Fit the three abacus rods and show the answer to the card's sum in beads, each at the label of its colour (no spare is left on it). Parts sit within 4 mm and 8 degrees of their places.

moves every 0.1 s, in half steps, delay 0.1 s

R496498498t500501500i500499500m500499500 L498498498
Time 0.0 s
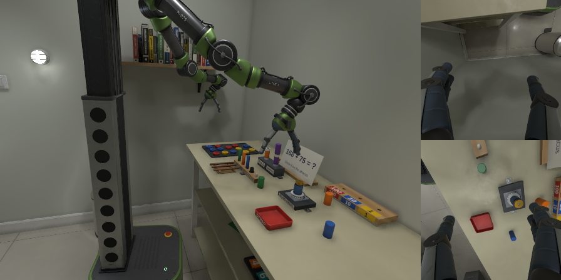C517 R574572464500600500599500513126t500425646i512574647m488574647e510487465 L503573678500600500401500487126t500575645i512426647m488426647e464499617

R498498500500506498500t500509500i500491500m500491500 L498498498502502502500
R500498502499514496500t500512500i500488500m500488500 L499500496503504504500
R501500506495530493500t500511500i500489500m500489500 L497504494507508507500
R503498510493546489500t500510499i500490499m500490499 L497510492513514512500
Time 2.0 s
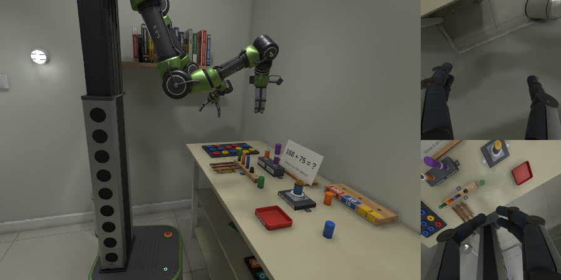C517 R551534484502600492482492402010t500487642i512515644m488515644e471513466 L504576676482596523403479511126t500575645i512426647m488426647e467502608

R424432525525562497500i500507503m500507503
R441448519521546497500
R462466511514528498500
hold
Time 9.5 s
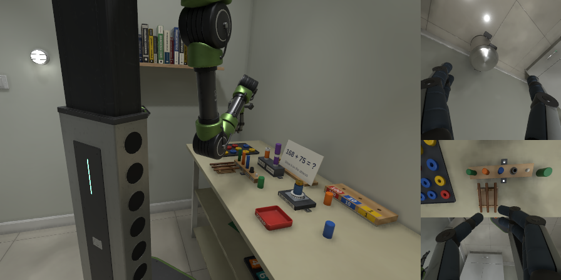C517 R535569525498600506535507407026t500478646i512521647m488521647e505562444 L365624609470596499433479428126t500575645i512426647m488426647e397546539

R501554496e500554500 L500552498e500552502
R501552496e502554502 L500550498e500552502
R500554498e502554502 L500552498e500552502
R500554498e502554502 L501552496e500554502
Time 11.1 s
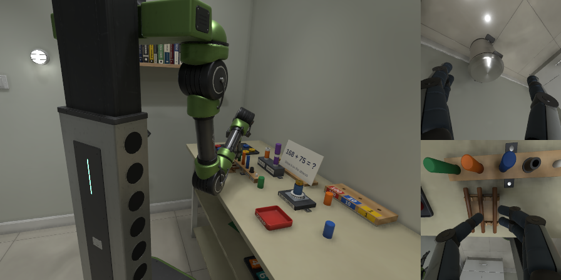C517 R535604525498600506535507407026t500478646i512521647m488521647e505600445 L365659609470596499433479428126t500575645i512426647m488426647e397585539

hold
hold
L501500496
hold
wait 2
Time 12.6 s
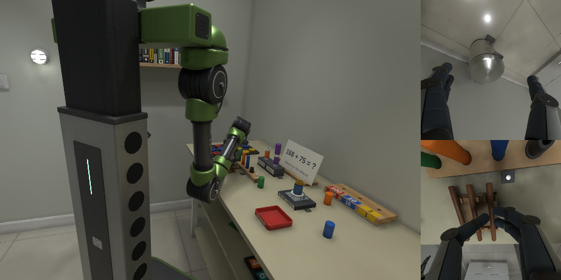C517 R532615522498600507529507405013t500485644i512515646m488515646e500603437 L365661609470596499433479428126t500575645i512426647m488426647e397587539

R500526498
R500516498
R500510498
hold
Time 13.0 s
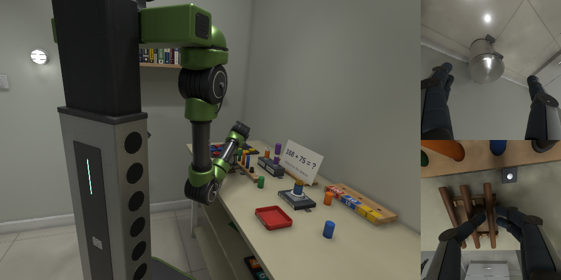C517 R532619522498600506529506405017t500483646i512516646m488516646e499603435 L365661609470596499433479428126t500575645i512426647m488426647e397587539

hold
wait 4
R500500500
hold
hold
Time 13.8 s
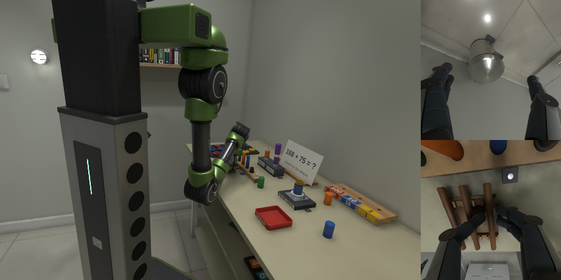C517 R532620522498600506529507405017t500483646i512516646m488516646e499603435 L365661609470596499433479428126t500575645i512426647m488426647e397587539

hold
Rt500504500i500497500m500497500
Rt500505500i500496500m500496500
Rt500505500
Rt500505500i500496500m500496500
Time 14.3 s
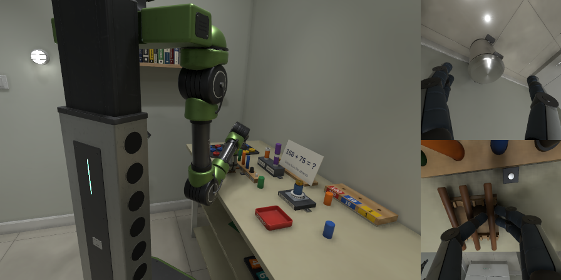C517 R532620522498600506529507405010t500486646i512514646m488514646e499603435 L365661609470596499433479428126t500575645i512426647m488426647e397587539

Rt500501500i500495500m500495500
Rt500507497i500495498m500495498
Rt500519490i500486494m500486494
Rt500530481i500478488m500478488
Rt500531480i500476487m500476487
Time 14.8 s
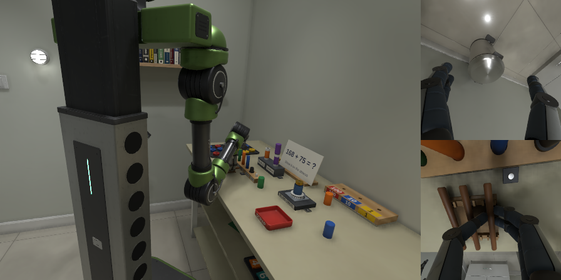C517 R532620522498600506529507405006t500489645i512512646m488512646e499603435 L365661609470596499433479428126t500575645i512426647m488426647e397587539

Ri500475487m500475487
R501496496t500529482
R501484496i500474486m500474486
R500468498
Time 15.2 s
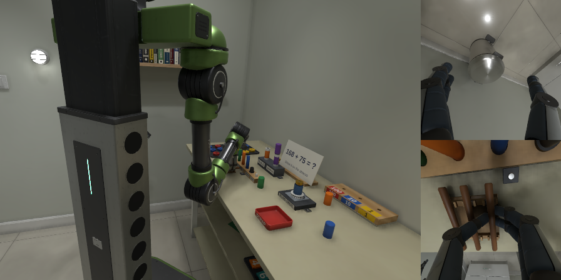C517 R532620522498600506529507405005t500490644i512512646m488512646e499603435 L365661609470596499433479428126t500575645i512426647m488426647e397587539

R494444497
R491424493
R498404482502500498500
R514396470502498496500
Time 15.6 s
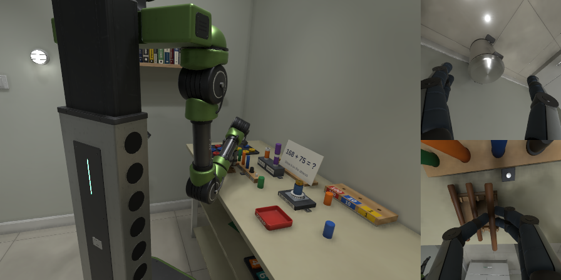C517 R531612522498600506529507405005t500490644i512512646m488512646e500603438 L365661609470596499433479428126t500575645i512426647m488426647e397587539

R541406449507496491500
R567424434512494483500t500528483
R584450422519490476500
R593468419522486469500
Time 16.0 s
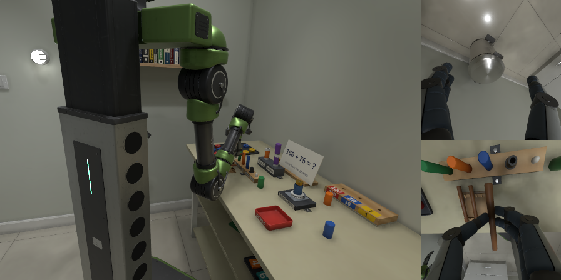C517 R536597516502599510531509405005t500490644i512512646m488512646e504602442 L365661609470596499433479428126t500575645i512426647m488426647e397587539

R597480422525486465500
R596484426525486463500
R598484430527486461500
R601484434527484461500
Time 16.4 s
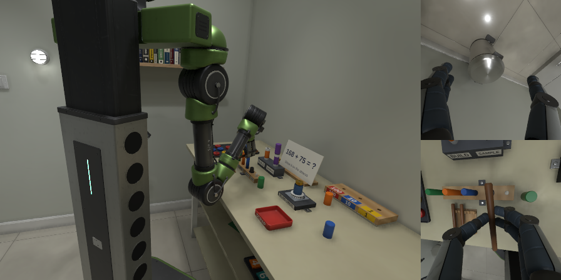C517 R552592503519595525541515410005t500490644i512512646m488512646e502603436 L365661608470596499433479428126t500575645i512426647m488426647e397587539

R603484438527484461500
R606482443527484461500
R608482447527486461500
R609480451527486461500
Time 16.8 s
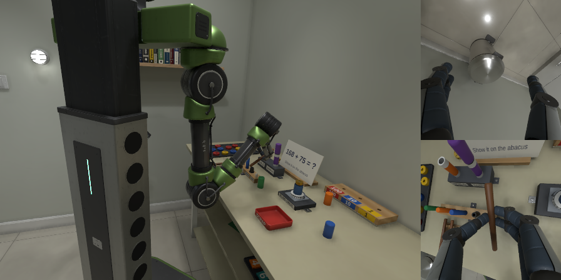C517 R570589493535584542553519417005t500490644i512512646m488512646e499603432 L365661609470596499433479428126t500575645i512426647m488426647e397587539

R611480454527486461500
R611480454527486461500
R613480454527486461500t500527484i500474485m500474485
R612482456527486463500
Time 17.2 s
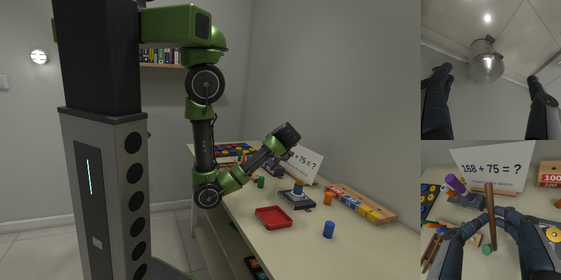C517 R588586486548567557564519425005t500490644i512512646m488512646e504603432 L365661609470596499433479428126t500575645i512426647m488426647e397587539

R614486460527486463500
R614490462527486463500
R617494468527486461500
R616500472527486461500
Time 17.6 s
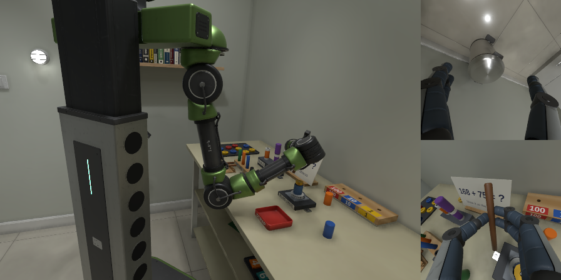C517 R610583479554543572575515435005t500490644i512512646m488512646e518601430 L365661609470596499433479428126t500575645i512426647m488426647e397587539

R620506479529486461500
R619510483529486463500
R625514488527486463500
R627516488524488467500
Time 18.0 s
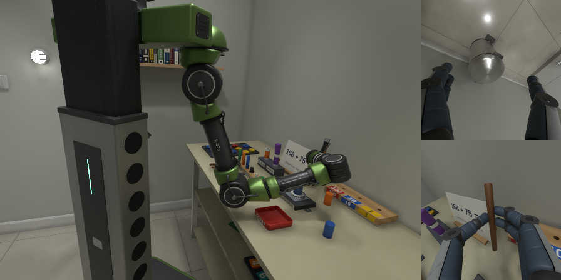C517 R627583477554521581582509443005t500490644i512512646m488512646e529597428 L365660608470596499433479428126t500575645i512426647m488426647e397587539

R622520491520490472500
R608522492512494481500
R579522494
R551520496502500496500
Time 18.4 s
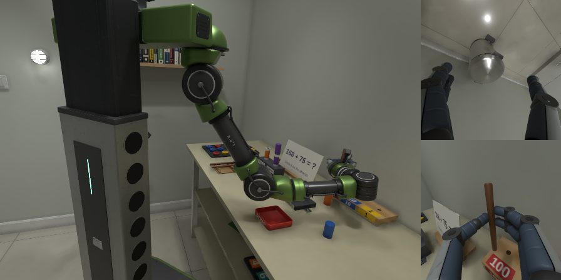C517 R648586475550502586586501450005t500490644i512512646m488512646e549587426 L365660608470595499433479428126t500575645i512426647m488426647e397587539

R529516498500500498500
R514512498
R508508499
Rt500527485i500473485m500473485
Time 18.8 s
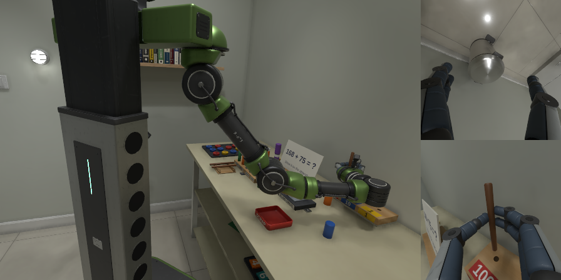C517 R655589475550499587587500450005t500490644i512512646m488512646e557581425 L365660608470595499433479428126t500575645i512426647m488426647e397587539

hold
hold
hold
hold
hold
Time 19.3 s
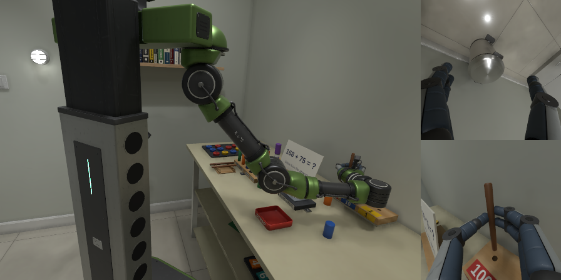C517 R656590475550500587587500450005t500490644i512512646m488512646e557581425 L365660608470595499433479428126t500575645i512426647m488426647e397587539

hold
hold
hold
R496496499
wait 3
R498502498
R496504498
R496510498
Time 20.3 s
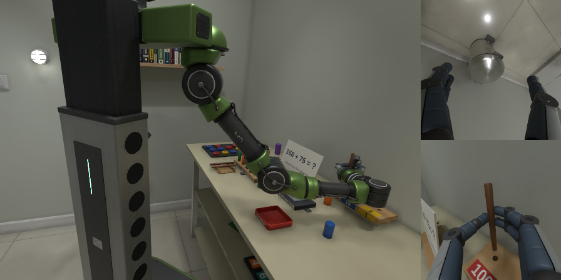C517 R655590475550500587587500450005t500490644i512512646m488512646e557581425 L365660608470595499433479428126t500575645i512426647m488426647e397587539

R494514497
R494518497
R496520498
R496522498
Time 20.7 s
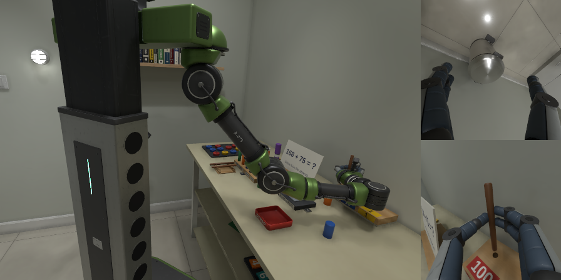C517 R655592475550500587587500450005t500490644i512512646m488512646e557581425 L365660608470595499433479428126t500575645i512426647m488426647e397587539

R498520498t500526486
R498520500
R498516500
R498514500
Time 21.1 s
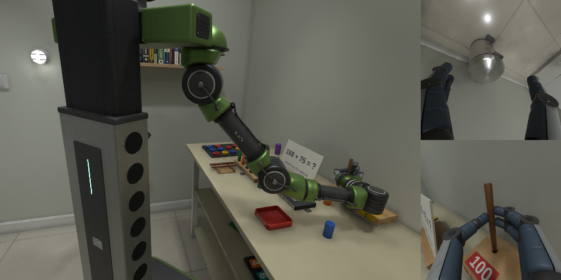C517 R655596474550500587587500450005t500489644i512511646m488511646e557581425 L365660608470595499433479428126t500575645i512426647m488426647e397587539

R498508500
R498504500
hold
hold
R498506498
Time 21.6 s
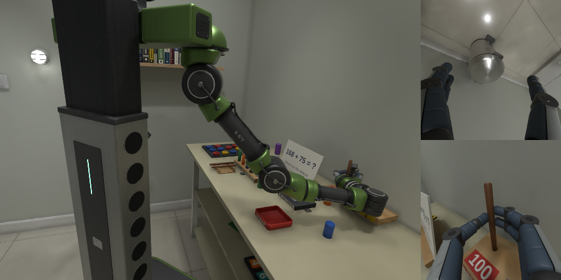C517 R655597475550500587587500450005t500489644i512511646m488511646e558580425 L365660608470596499433479428126t500575645i512426647m488426647e397587539

R498508498
R498510498
R498512500
hold
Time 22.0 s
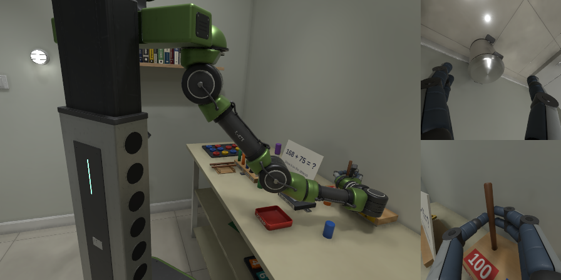C517 R655598474550499587587499450005t500489644i512511646m488511646e558580425 L365660608470596499433479428126t500575645i512426647m488426647e397587539

hold
hold
R498510500
R498512498
hold
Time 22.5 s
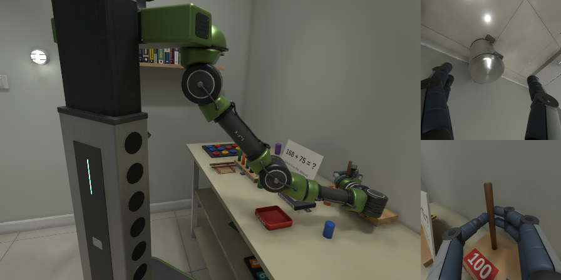C517 R655599475550499587587499450005t500489644i512511646m488511646e559579425 L365661608470596499433479428126t500575645i512426647m488426647e397587539

hold
hold
R498514500
R498520500
